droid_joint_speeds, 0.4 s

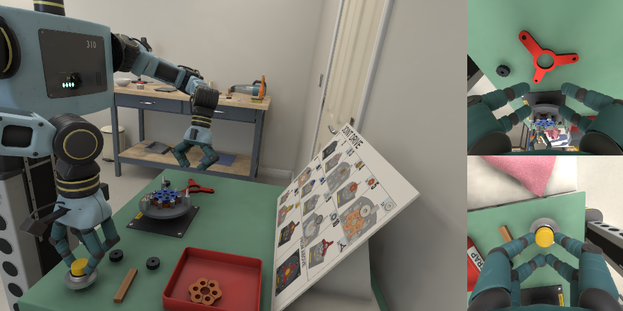R joints 80 77 -104 133 -109 74 64, 331 -262 48, 0 0 -100, -100 10 0, 23, tips 19 -20 131, 19 19 131, -19 7 128, -19 -7 128. L joints 56 57 -73 123 -101 72 58, 376 116 73, -2 -34 -94, 100 -7 0, 39, tips 19 28 112, 19 -27 112, -19 -27 111, -19 27 112. Torso joints 736. Base. Camera 647 -584 403, -20 92 -34, 97 24 9

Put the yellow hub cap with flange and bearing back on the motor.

[0.01, 0.00, 0.01, 0.01, 0.02, 0.02, 0.00, 0.93, 0.000, 0.000, 0.000, 0.000, 0.000, 0.000, 0.000, -0.003, 0.000, 0.000, 0.000, 0.000, 0.00, 0.00, 0.00, 0.00, 0.00, 0.00, 0.00, 0.65, 0.000, 0.000, 0.000, 0.000, 0.000, 0.000, 0.000, 0.000, 0.000, 0.000, 0.000, 0.000, 0.000, 0.000, 0.000, 0.000]
